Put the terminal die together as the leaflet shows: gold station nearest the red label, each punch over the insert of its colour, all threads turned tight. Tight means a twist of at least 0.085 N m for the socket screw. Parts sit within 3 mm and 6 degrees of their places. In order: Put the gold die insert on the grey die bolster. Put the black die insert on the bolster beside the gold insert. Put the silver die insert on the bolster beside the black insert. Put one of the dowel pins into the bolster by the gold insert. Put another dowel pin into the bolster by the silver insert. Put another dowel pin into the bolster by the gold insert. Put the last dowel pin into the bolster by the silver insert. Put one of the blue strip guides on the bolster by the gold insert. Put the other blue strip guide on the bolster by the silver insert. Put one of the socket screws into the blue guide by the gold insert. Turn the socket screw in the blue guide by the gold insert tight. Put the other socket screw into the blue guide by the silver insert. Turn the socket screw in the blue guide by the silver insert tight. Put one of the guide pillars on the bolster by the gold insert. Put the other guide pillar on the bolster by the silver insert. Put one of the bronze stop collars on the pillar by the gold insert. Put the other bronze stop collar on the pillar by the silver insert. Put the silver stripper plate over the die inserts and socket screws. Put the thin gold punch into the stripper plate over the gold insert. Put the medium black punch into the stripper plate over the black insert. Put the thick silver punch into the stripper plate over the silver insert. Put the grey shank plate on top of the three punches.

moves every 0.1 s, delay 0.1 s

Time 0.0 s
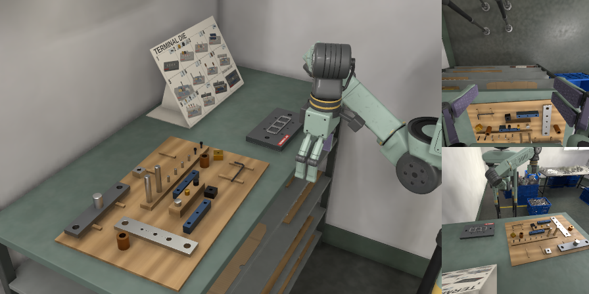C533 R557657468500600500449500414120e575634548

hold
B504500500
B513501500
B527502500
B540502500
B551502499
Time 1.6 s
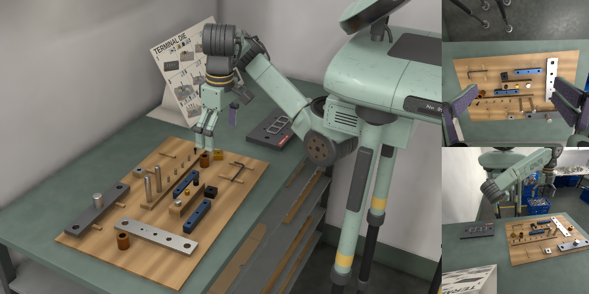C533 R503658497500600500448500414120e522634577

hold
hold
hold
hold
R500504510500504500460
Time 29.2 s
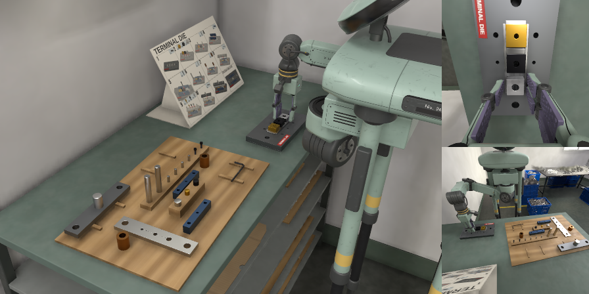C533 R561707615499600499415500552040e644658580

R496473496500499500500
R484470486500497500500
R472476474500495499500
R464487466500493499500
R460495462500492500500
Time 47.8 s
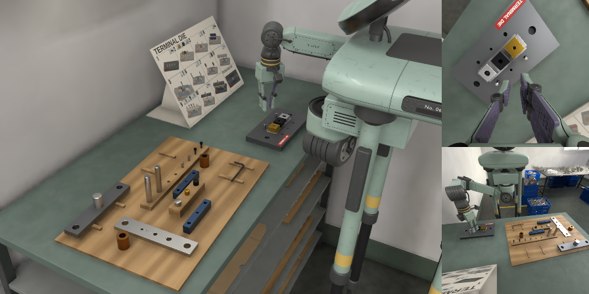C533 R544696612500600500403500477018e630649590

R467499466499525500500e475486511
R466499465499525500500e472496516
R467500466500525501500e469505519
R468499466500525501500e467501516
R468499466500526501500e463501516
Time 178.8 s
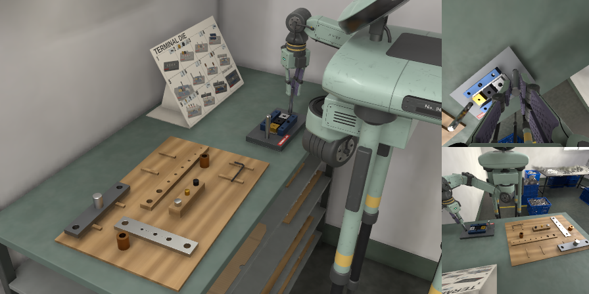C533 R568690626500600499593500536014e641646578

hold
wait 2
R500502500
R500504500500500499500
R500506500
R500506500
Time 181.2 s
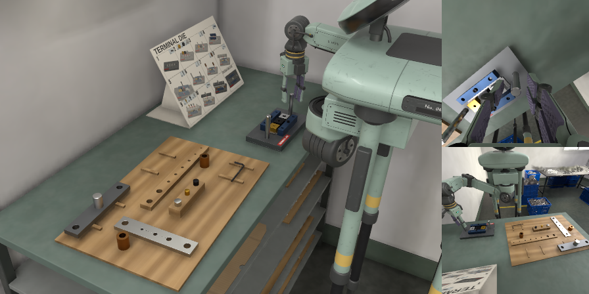C533 R568695627501600499593500536041e642649579

R495467495
R486464485
R475473475500501500500
R466488466e487492509
R462501462e485499514
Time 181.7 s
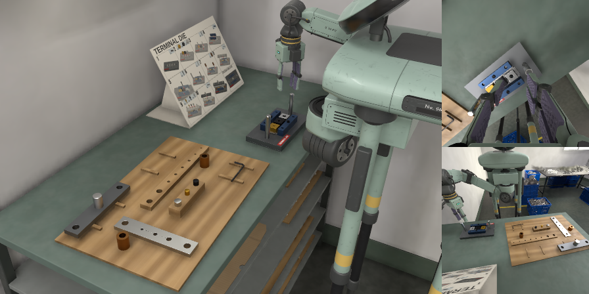C533 R560680619501600500594499535041e638641578

R460505460e483500516
R460504460500501501500e479497516
R461504460e475504522
R461504460e471502523
R460505460499501500500e466495520
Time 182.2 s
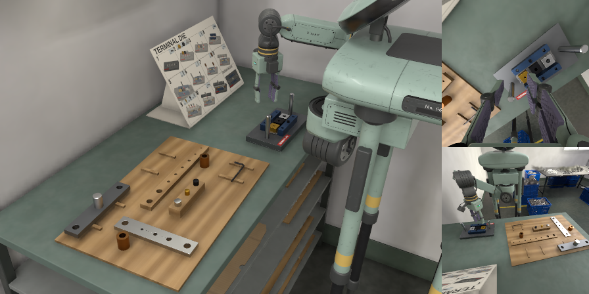C533 R539682598500600500594500534041e628640587

R461504461e461498522
R461504461e459497520
R460504461e454499520
R461504461500501501500e451501518
R461504460e448498514
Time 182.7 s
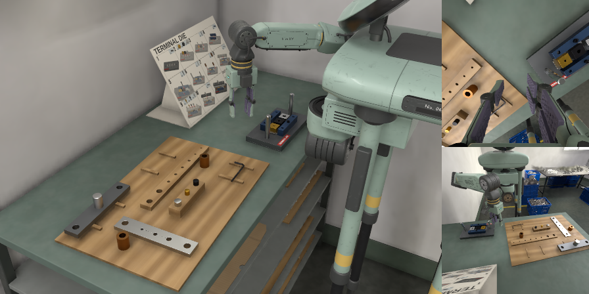C533 R519684578501600500594499533041e607638598

R461504460e444501512
R461505461e444499507
R463508463499501501500e444504504
R468515468e449511504
R475524476e461513503
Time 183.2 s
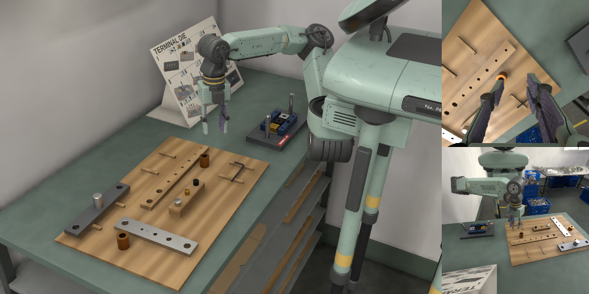C533 R498687557501600500595499532041e577638603

R483530484e475511502
R492530492e488510502
R498522498e497509503
R500510500e500505502
Re501502501
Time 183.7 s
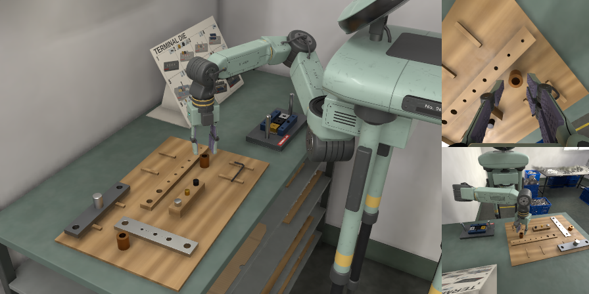C533 R492701551500600500595500532041e565644605

hold
hold
R501507500501500500500
R501513500
R500516500
R500515500
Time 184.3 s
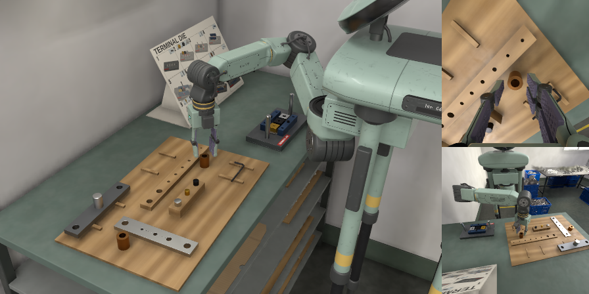C533 R493703551500600500595500531041e565645605

R500510500
hold
hold
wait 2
R500500500500500500475
hold
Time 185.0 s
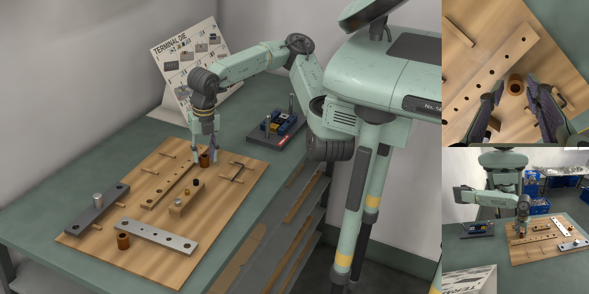C533 R493708551500600500595500531041e565646606

hold
hold
hold
hold
R501497500
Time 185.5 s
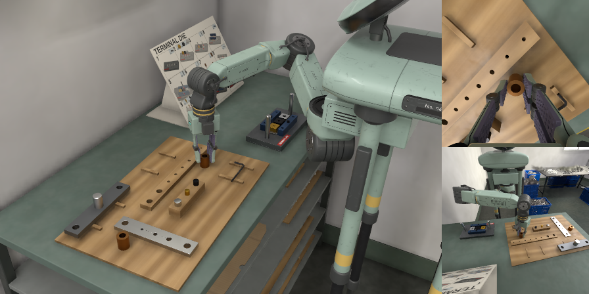C533 R492708551500600500595500531028e565646606

R503485502
R507471505
R518466514500498500500
R531468523500497500500e541499502
R539472528500496500500e550506503
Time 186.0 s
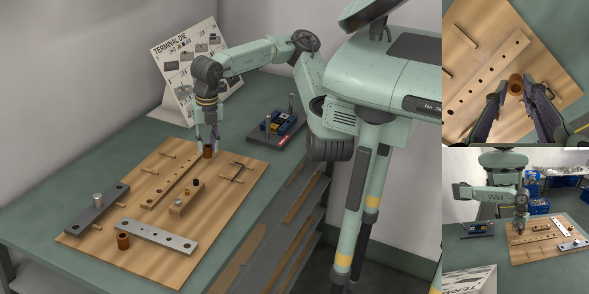C533 R496698554500600501595500532028e570643605

R542476529500496499500e552510502
R542478530500496499500
R543478531500496499500e554503491
R542479530500496499500e554496485
R542479530500496499500e554493480
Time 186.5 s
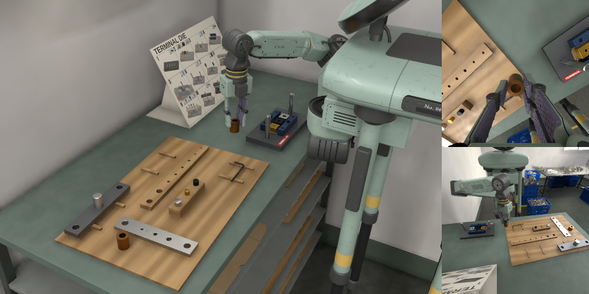C533 R518685569499600500592501539028e598647604

R542479531500495499500e553491475
R541481530500496499500e549490471
R537492526500496499500e542495473
R529504521501497500500e535498476
R517515512e522503486
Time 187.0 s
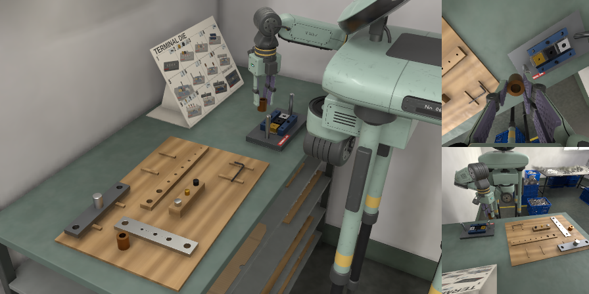C533 R539676584500600500589500546028e625644591

R506518505e510505495
R501513501
hold
hold
hold
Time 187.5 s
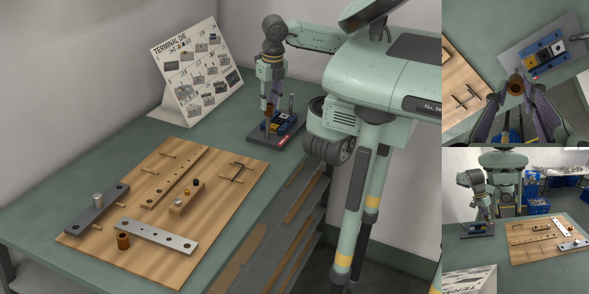C533 R544682587500600501588500547028e631645588

R500500500
hold
R500503499
R500506499500499499500
R500510500
R500513500
R500520500
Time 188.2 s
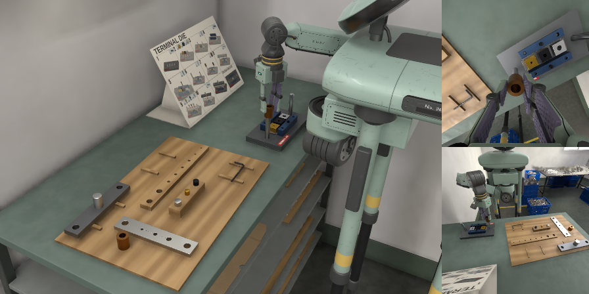C533 R544685587501600501588499548028e631646588

R500526500
R500531500
R500530500
R500527500
R500522500
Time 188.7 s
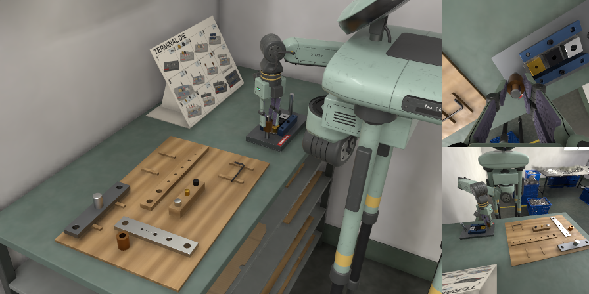C533 R544698587501600500588499548028e632653589

R500512500
hold
hold
R500501499500500500513
hold
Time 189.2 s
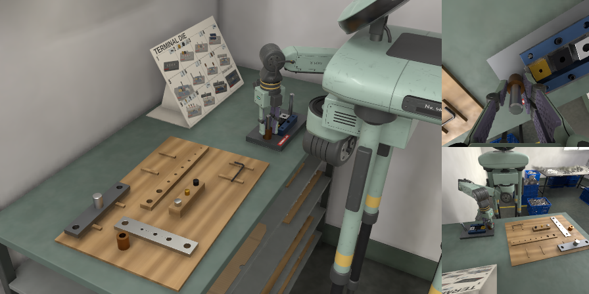C533 R544704587501600501588499548028e633655590

hold
hold
hold
hold
R500497501
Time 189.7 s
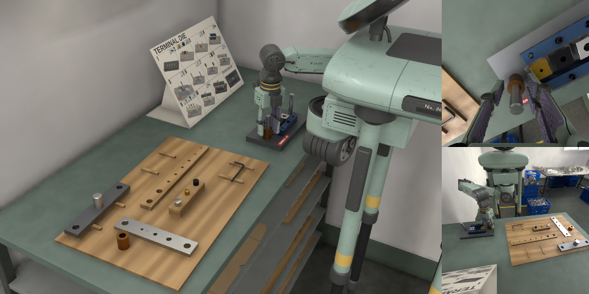C533 R544705587500600501588499548041e633655590

R500486501
R500472500
R500459499
R498452497
R489457487
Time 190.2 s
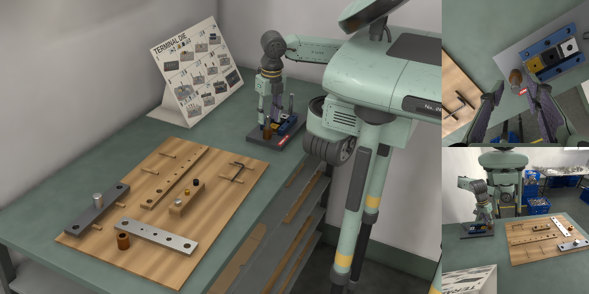C533 R544691587500600501588499548041e632650589

R479470474499499500500
R471486464e468478511
R467499460e458490520
R465504457e449498526
R465505457500499500500e445498524
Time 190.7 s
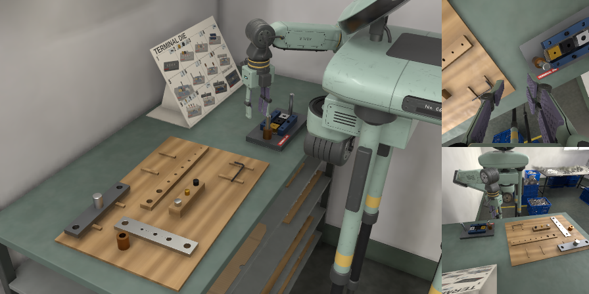C533 R530681571501600501587499549041e618639593

R466505456e445491516
R466505457499499501500e441493511
R466504458499499501500e436500511
R466504458e432504508
R465505456e428506503
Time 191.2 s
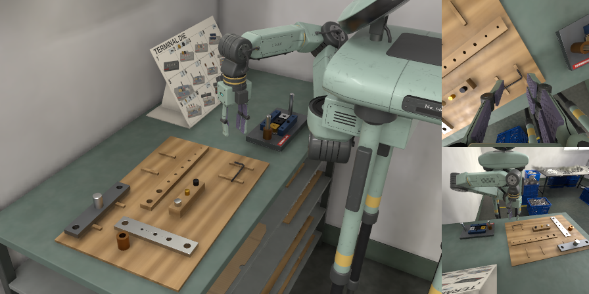C533 R512683549501600501587499550041e587636602

R465505457499499500500e429509497
R465504458e432507490
R466504457500499501500e438501483
R466504457e439506480
R466505457499499501500e444505476
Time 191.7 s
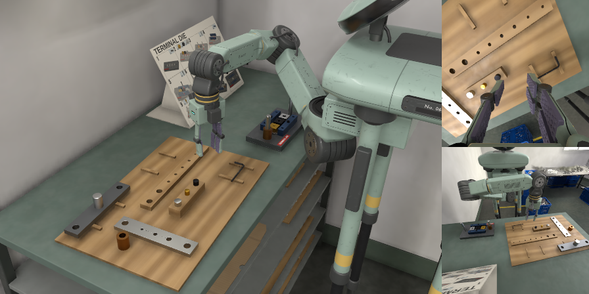C533 R494685526501600501586499551041e550638598

R465506458e450500471
R465504458500499501500e451504469
R465504458e451512467
R465505459e457509465
R465505458499499501500
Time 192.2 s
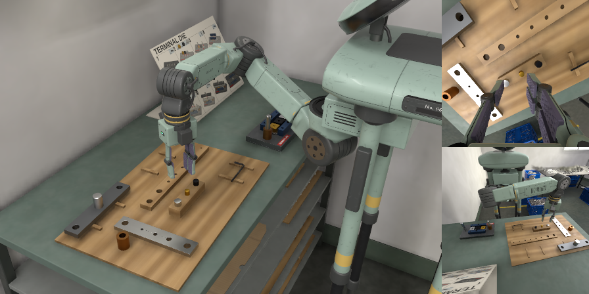C533 R476688503501600500585499553041e522641583

R465504457
R466504458
R465504459500499501500
R465504459
R466505460
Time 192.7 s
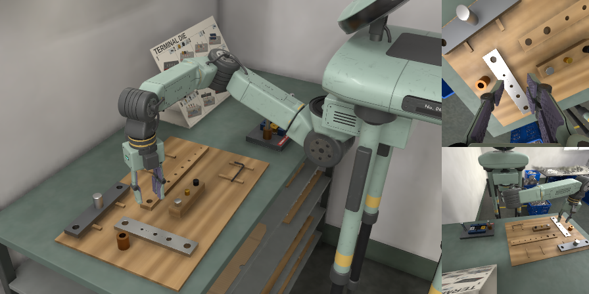C533 R458690481501600500584499554041e504642560

R467511462
R472517468499499501500
R481522480
R490524492
R496516499500500501500e497511501
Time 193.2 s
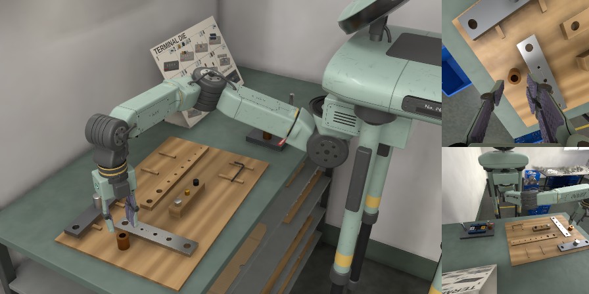C533 R445698464501600500584499555041e494646539

hold
hold
hold
R500500501
R500501501
R501506501
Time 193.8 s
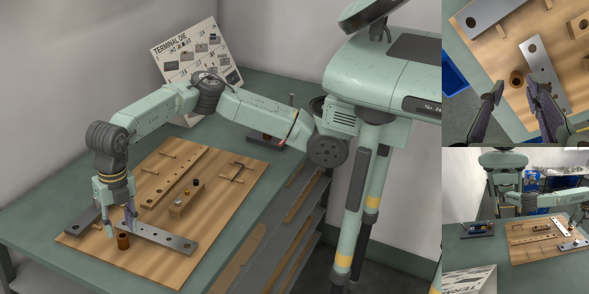C533 R444701464500600500584500555041e493649539

R502512501
R501517500
R500516500
R500510500
hold
